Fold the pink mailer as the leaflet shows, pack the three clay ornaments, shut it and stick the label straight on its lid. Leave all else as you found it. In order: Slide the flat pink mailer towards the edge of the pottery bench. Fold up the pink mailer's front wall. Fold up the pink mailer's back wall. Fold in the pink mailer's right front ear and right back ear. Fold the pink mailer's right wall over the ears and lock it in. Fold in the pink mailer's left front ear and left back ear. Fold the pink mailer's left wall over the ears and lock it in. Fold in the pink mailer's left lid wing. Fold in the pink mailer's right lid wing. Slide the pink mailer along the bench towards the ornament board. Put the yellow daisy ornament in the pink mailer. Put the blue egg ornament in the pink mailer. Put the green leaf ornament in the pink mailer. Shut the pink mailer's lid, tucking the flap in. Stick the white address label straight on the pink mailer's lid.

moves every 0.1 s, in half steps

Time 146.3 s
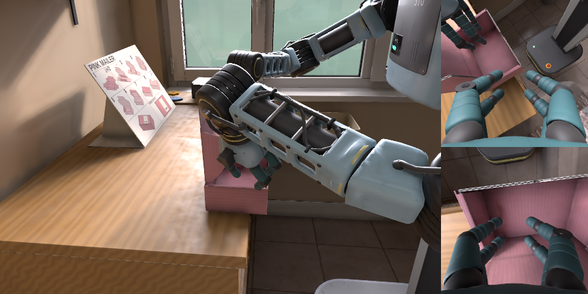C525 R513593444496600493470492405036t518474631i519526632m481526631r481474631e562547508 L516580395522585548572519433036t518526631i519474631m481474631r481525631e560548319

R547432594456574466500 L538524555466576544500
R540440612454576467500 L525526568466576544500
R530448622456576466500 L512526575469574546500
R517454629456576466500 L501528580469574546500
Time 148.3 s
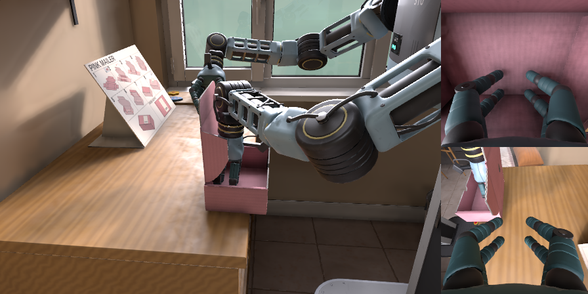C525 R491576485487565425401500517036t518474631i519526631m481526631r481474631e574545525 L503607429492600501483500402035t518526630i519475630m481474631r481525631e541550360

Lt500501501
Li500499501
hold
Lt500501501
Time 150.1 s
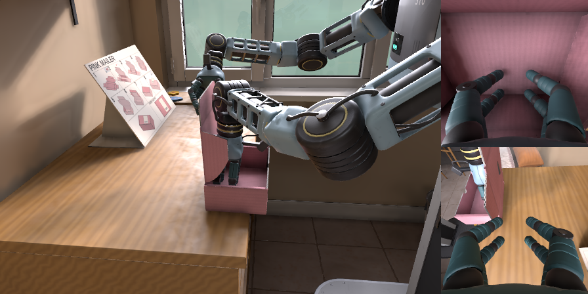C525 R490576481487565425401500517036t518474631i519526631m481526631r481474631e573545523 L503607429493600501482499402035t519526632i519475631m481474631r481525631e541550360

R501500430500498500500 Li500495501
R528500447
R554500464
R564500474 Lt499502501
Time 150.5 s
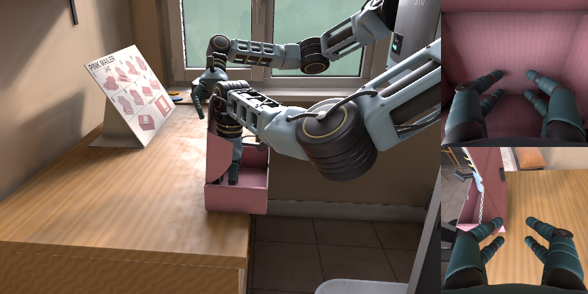C525 R494576474487565425401500516035t518475631i519526631m481526631r481474631e575548523 L502607429493600501482500402036t519526631i519474631m481474631r481525631e541550360

R560502475 Li500495502
R546502466
R532504458t500498501
R521502453t500497501
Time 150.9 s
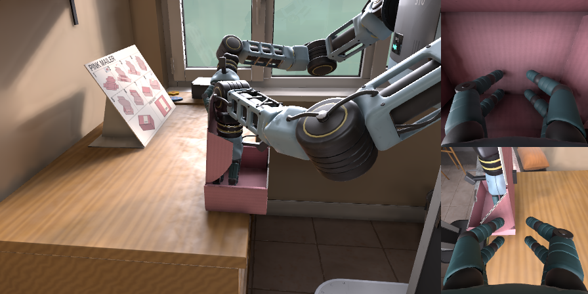C525 R501576469487565425401500516033t518477631i519526631m481526631r481474631e582550526 L502607429493600501483500401036t519526631i519474631m481474631r481525631e541550360

R511502448t500496501 L499518494
R503500448t501495501e492504493
R500498451 Lt499501501i500494502
R497496456t501495501
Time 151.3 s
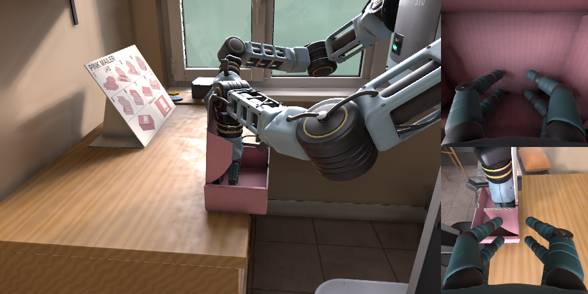C525 R502576462488565425401500516037t519473631i519526631m481526631r481474631e581551525 L502607429493600501483500401036t519526631i519474631m481474631r481525631e541550360

R496496460
R496498470
hold
Rt500501500
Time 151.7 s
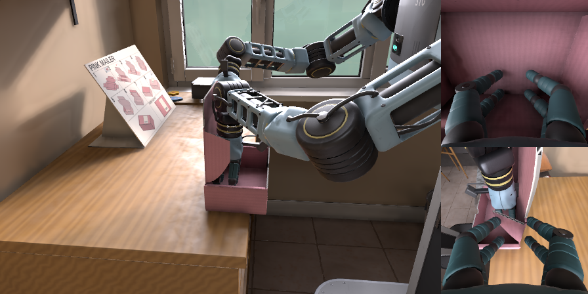C525 R502575458488565425401500516039t519471632i519526631m481526631r481474631e579552524 L502607429493600501483500401036t519526631i519474631m481474631r481525631e541550360

hold
Rt500502499
Rt500502499 Lt498502501
Ri500492499m500493500r500507500
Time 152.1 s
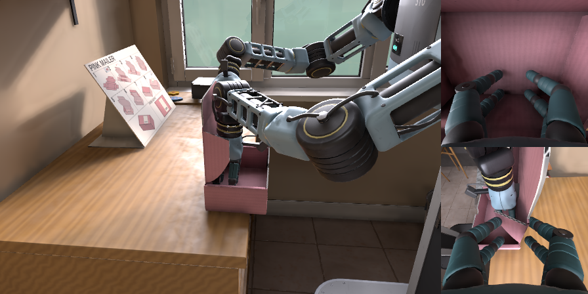C525 R502575457488565425401500516037t519473631i519526631m481526631r481474631e579552524 L502607429493600501483500401036t518526631i519474631m481474631r481525631e541550360

R501500496i500487500m500488500r500512500
R501500494t500499500m500488500 Lt499503501
R500500490t500501500i500499500m500495500r500505500
R496502489t500505499i500498498m500498498r500501498
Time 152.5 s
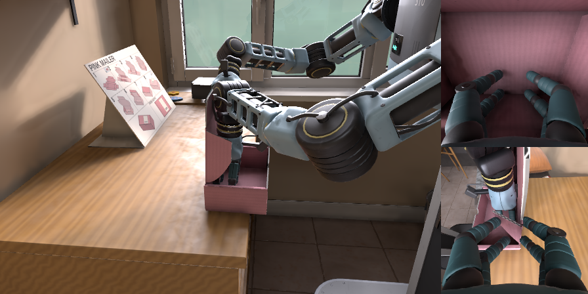C525 R502575457488565425401500516031t519471631i519518632m481517632r481484631e579552524 L502607429493600501483500402036t517526631i519474631m481474631r481525631e541550360

R493502485t500510498i500494496m500495497r500504497 Lt500502501i500495501
R488500484t500507499i500494497m500497498r500502498
R486500484 Lt501502501
R487500486t500505499i500494498m500494498r500504499
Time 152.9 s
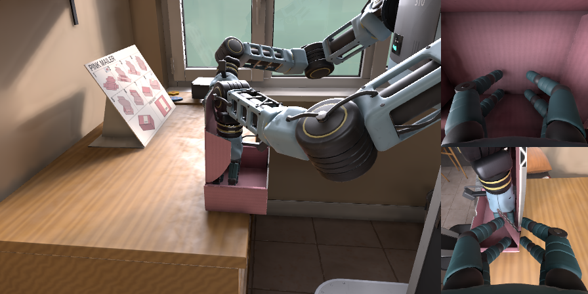C525 R500576455488565425401500516021t519478630i519515629m481516630r481486629e578552523 L502607429492600501482500402037t518526631i519474631m481474631r481525631e541550360

R490500492t500506499i500494499m500492498r500505499
Rt500506499i500493499m500491498r500507499
R497500495t500507499i500493499m500492498r500506498
Rt500507498i500493498m500493498r500505498
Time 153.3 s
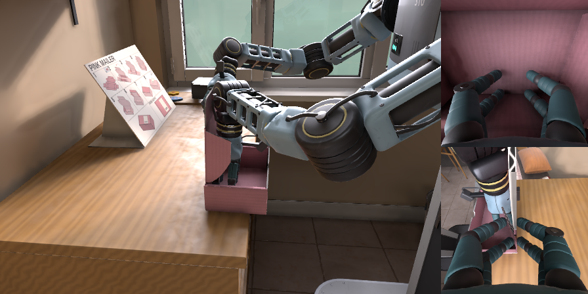C525 R499576455488565425401500516011t519482630i519510629m481510629r481492628e577552522 L502607429492600501482500402038t518526631i519472631m481474631r481525631e541550360

Rt500507498m500493498r500505498 Li500498501
Ri500495499r500506498
Rt500504499
Rm500494498r500507498
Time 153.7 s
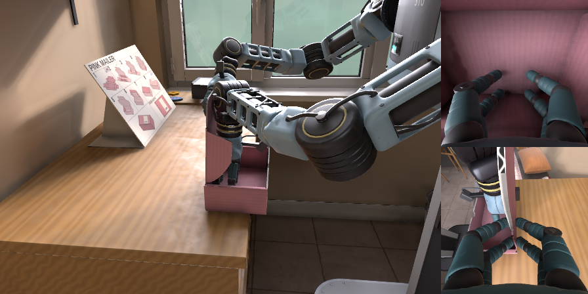C525 R499576455488565425401500516006t519486629i519508629m481509629r481493628e577552522 L502607429492600501482499402038t518526631i519472631m481474631r481525631e541550360

Rt500502500r500507497 Lt501502501i500499502
hold
Ri500497499m500495498
Rt500501500i500499500m500498500r500503499 Li500499501
Rt500499500i500501500m500501500r500499500 Lt501501500
Rt500497500i500503500m500503500r500497500 Li500500501
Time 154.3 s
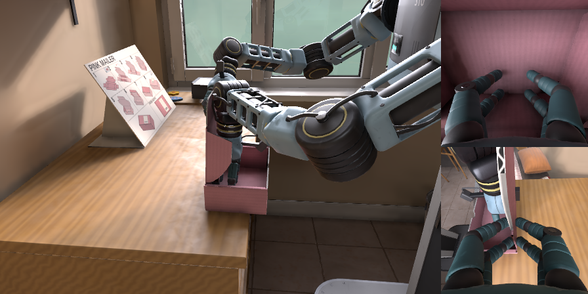C525 R499576455488565425401500516007t519485629i519508629m481510629r481492628e577552522 L502607429492600501482500402038t519527631i519473631m481474631r481525631e541550360

Rt500495500i500505500m500504500r500495500
Rt500489501i500515501m500513501r500485502
Rt500487501i500517501m500516501r500486502
R500500498t500488501m500513501r500488502 Lt500500501
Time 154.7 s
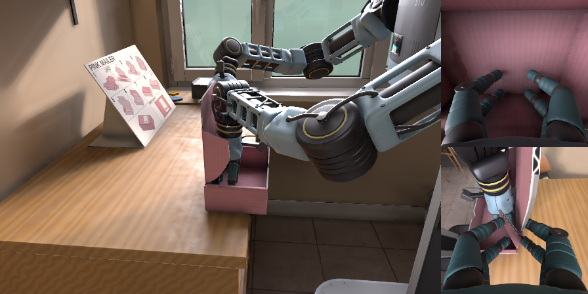C525 R499576455488565425401500516029t519475630i519520630m481520630r481482630e577552522 L502607429492600502482500402038t519527631i519473631m481474631r481525631e541550360

Rt500491501i500506501m500506501r500493501 Li500501501
Rt500494501r500496501
Rt500497501 Lt499500501
Rt500500501
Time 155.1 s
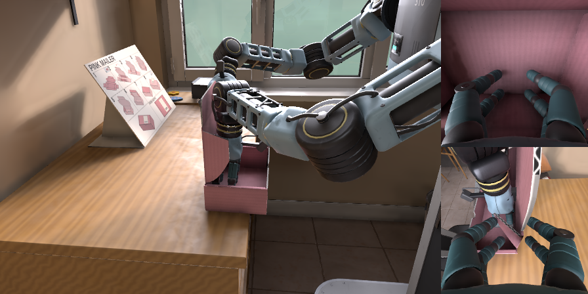C525 R499575455488565425401500516045t519465631i519526631m481526631r481475631e577552522 L502607429492600502482500402038t519527631i519473631m481474631r481525631e541550360

Rt500502500
Rt500503500r500499500
Rt500504499 Lt499500500i500502500
Rt500504499
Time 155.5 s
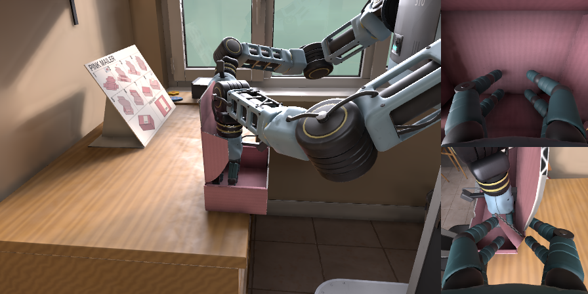C525 R500575455488565425401500516042t519468631i519526631m481526631r481474631e577552522 L502607429492600501483500401038t519527631i519473631m481474631r481525631e541550360

Rt500504499 Li500503500
Rt500504500
R500500500t500497500i500506500m500506500r500494500 Lt499499501
R504500511t500482500i500518500m500518500r500482500
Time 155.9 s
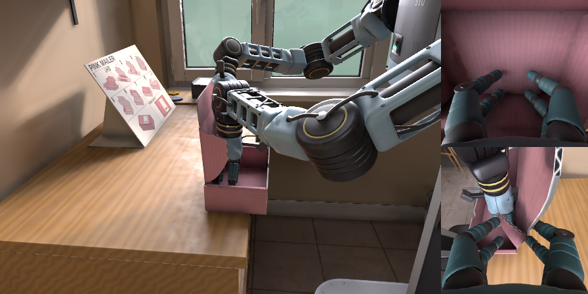C525 R500575455488565425401500516044t519468631i519528631m481528631r481472631e577552522 L502607429492600501483500401038t519527631i519473631m481474631r481525631e541550360

R510500529t500471499i500523500m500523500r500477500 Li500504501
R517500550t500472498m500519500
R520502565t500489499
R522502573500500500500t500504501
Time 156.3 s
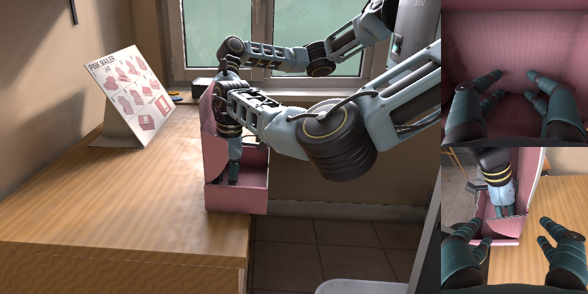C525 R502575462488565425401500516091t519441630i519549631m481549631r481451631e580551525 L502607429492600501483500401038t519527631i519473632m481474631r481525631e541550360

R520500575t500509501 Li500505500
R520492586500506500500
R521482600502516498500 Lt500498500
R522474612505538493500 L503508495
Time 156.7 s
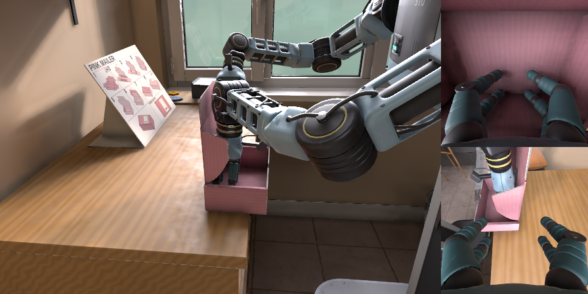C525 R505574476484565426402500521084t519450631i519549631m481550631r481451631e587549531 L502607429492600501483500401038t519527631i519473632m481474631r481525631e541550360

R519470619506560491500 L505496495
R511468620510578488500 L506492509501500506500i500505500
R505466620509586486500 L509492525502500508500i500505499
R499466619509590486500 L511492541503498512500
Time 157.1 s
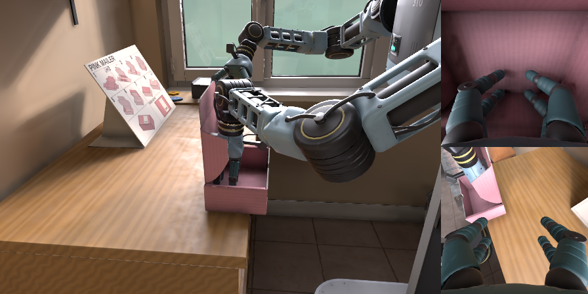C525 R506570495462570440418504557083t519450631i519549631m481550631r481451631e601541541 L503606431490600502483500401032t519525631i519477631m481474631r481525631e541550360

R493468618509592486500e560414540 L511496551503498512500t500501500i500498500
R486472617510592488500 L509498553503498512500i500497500
R480472615512592487500 L507500554502498510500i500496500
R478472615512592487500 L505500544502500508500
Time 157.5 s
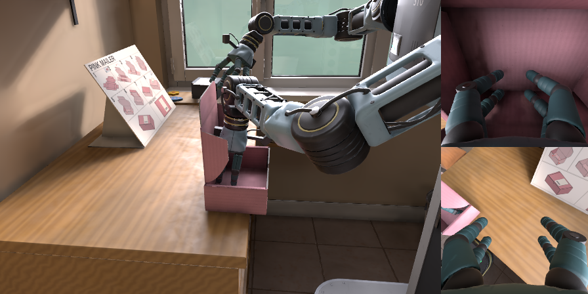C525 R503566515444576467455505589084t519450631i519550631m481550631r481451631e609528546 L504606439485599502484500401035t519526631i519475631m481474631r481525631e541550366

R473472614512594487500 L503498532501500506500
R472474616510594488500 L501498522
R469474615510594488500 L499498516
R476480587508572490500 L500500510
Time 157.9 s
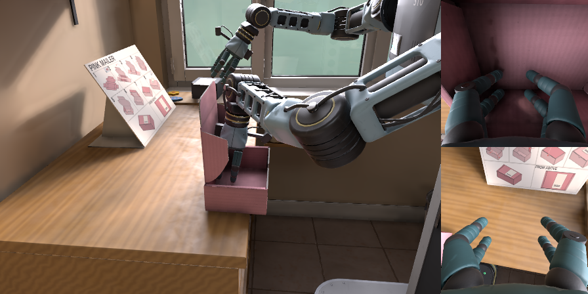C525 R499562533442581500503502600084t519450631i519550631m481550631r481451631e606528546 L504606443483598502484500401036t519526631i519474631m481474631r481525631e541550370

R487488552507546494500
hold
hold
hold
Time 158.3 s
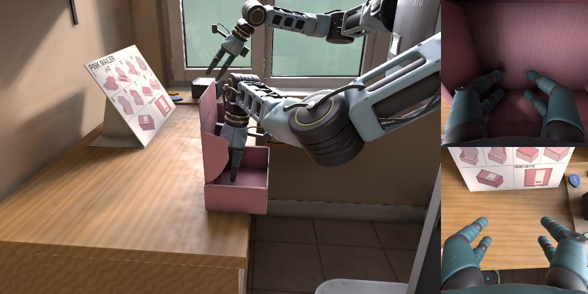C525 R497561538444582510517500599084t519450631i519550631m481550631r481451631e603530545 L504606444483598503484500401036t519526631i519474631m481474631r481525631e542550371

R502498498
hold
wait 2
R503498497 L503498495
hold
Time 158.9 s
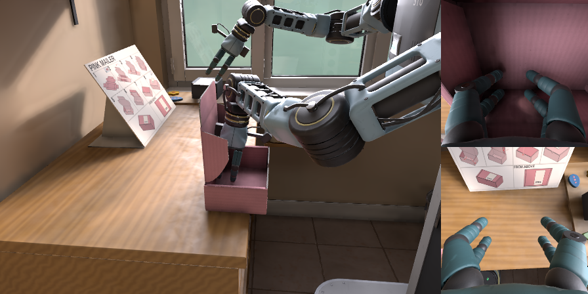C525 R497561538444582510517500599084t519450631i519550631m481550631r481451631e603530545 L504606444483598503484500401036t519526631i519474631m481474631r481525631e542550371

L503498495
hold
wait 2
B500499500
B501498500
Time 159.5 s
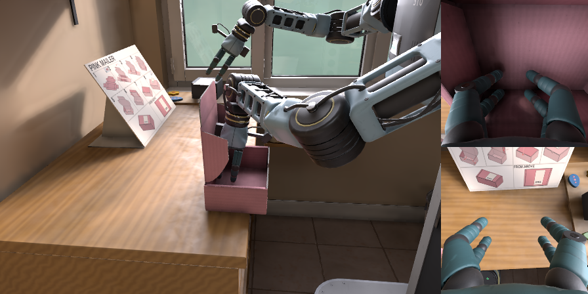C525 R497561538444582510517500599084t519450631i519550631m481550631r481451631e603530545 L504606444483598503484500401036t519526631i519474631m481474631r481525631e542550371

B502496500
R502498500 B502494500
B502493500
B503492500
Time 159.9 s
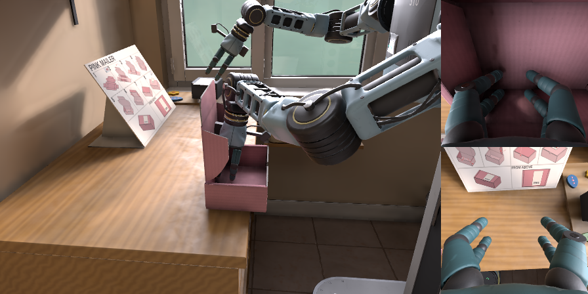C525 R497561541444582510517500599084t519450631i519550631m481550631r481451631e602530547 L503606446483598503484500401036t519526631i519474631m481474631r481525631e541550373

B504491501
B504490501
B503490501
B503490500
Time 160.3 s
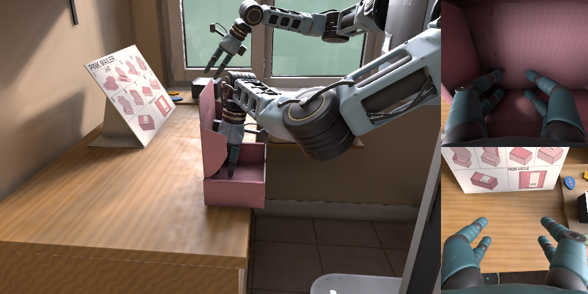C525 R496561545444582510517500599084t519450631i519550631m481550631r481451631e601530551 L502606450483598503484500401036t519526631i519474631m481474631r481525631e540550377

L504498497 B504491500
B504491500
B503491500
B503492500
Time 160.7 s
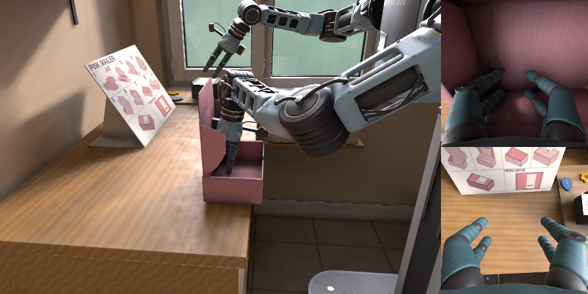C525 R495561549444582510517500599084t519450631i519550631m481550631r481451631e600530555 L501606454483598503484500401036t519526631i519474631m481474631r481525631e539550381

B503493500
B502495501
B501496501
hold
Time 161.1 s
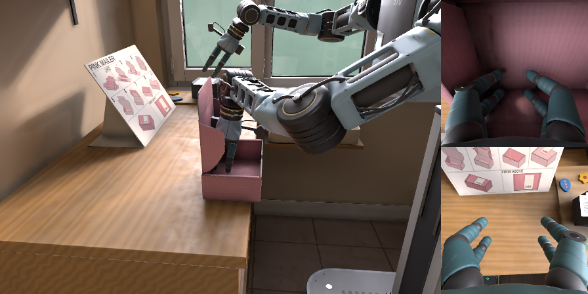C525 R494561551444582510516500599084t519450631i519550631m481550631r481451631e599530558 L501606456483598502484500401036t519526631i519474631m481474631r481525631e539550383

B501499500
B501499500
B501497500
B501496500
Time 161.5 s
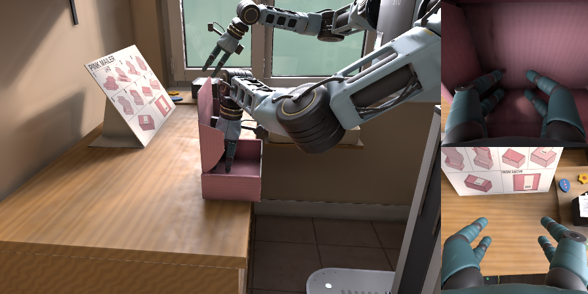C525 R494561551444582510516499599084t519450631i519550631m481550631r481451631e599530558 L501606456483598503485500401036t519526631i519474631m481474631r481525631e539550384

B502494500
B503493500
B503492500
B503491500
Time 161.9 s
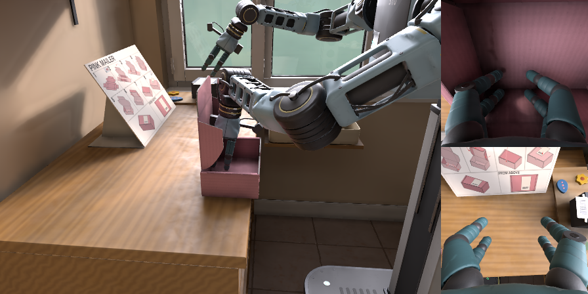C525 R493561555444582510516500599084t519450631i519550631m481550631r481451631e598530561 L500606460483598502484500401036t519526631i519474631m481474631r481525631e538550387

B503490500
B504490501
B504490501
B504490500
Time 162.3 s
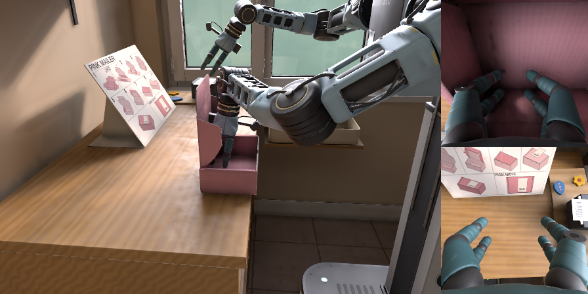C525 R492561559444582510516500599084t519450631i519550631m481550631r481451631e597530565 L499606464483598502485500401036t519526631i519474631m481474631r481525631e537550391

B503490500
B503491500
B503492501
B503494500
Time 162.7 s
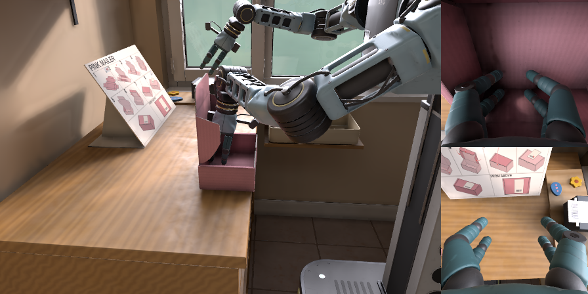C525 R491561562444582509516500599084t519450631i519550631m481550631r481451631e596530569 L498606468482598502485500401036t519526631i519474631m481474631r481525631e536550394

B502495500
B501497500
B501498500
hold
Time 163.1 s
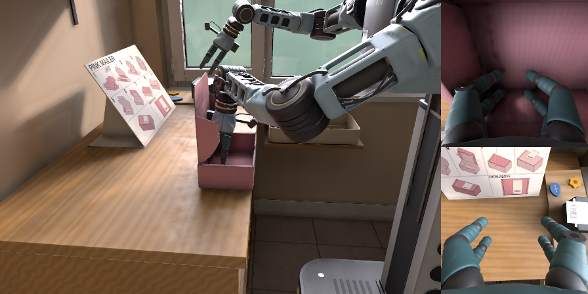C525 R491561564444582510516500599084t519450631i519550631m481550631r481451631e596530571 L498606469483598502485500401036t519526631i519474631m481474631r481525631e536550396

B501498500
B501497501
B501495501
B502494500
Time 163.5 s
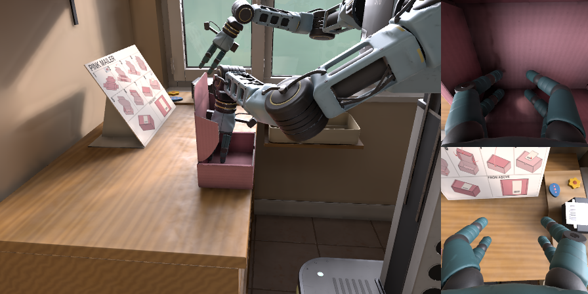C525 R490561565444582509516500599084t519450631i519550631m481550631r481451631e595530572 L497606470483598502485500401036t519526631i519474631m481474631r481525631e536550397

B503493500
B503492500
B503491500
B503490500
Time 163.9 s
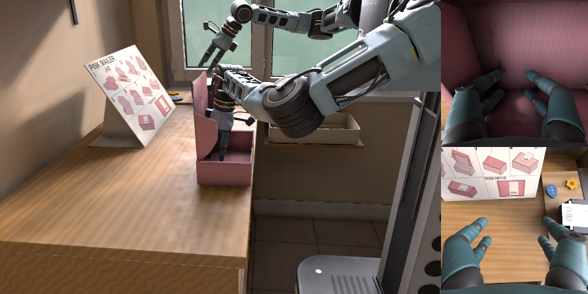C525 R489561568444582509516500599084t519450631i519550631m481550631r481451631e595530575 L496606474483598502485500401036t519526631i519474631m481474631r481525631e535550401

B504490500
B504490501
B504490501
B503491501
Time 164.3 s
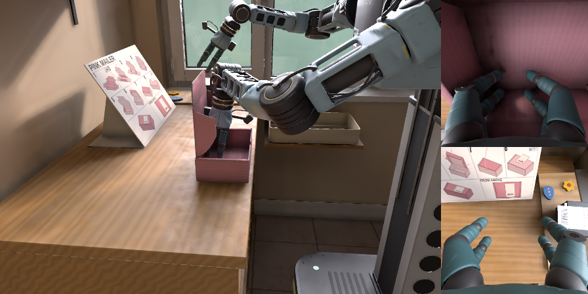C525 R488561573444582509516500599084t519450631i519550631m481550631r481451631e593530580 L495606478483598502485500401036t519526631i519474631m481474631r481525631e534550405

B503492500
B503493500
B503493500
B502495500
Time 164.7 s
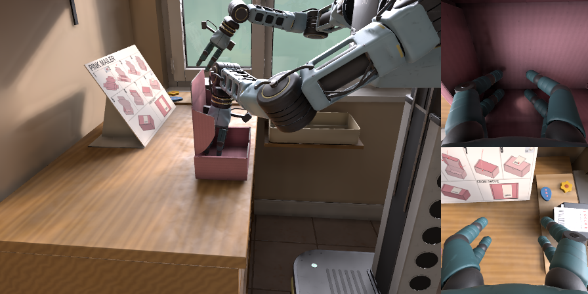C525 R487561576444582509516500599084t519450631i519550631m481550631r481451631e592530583 L495606481483598502485500401036t519526631i519474631m481474631r481525631e533550408

B501496500
hold
R504496497500500500500
B501499500
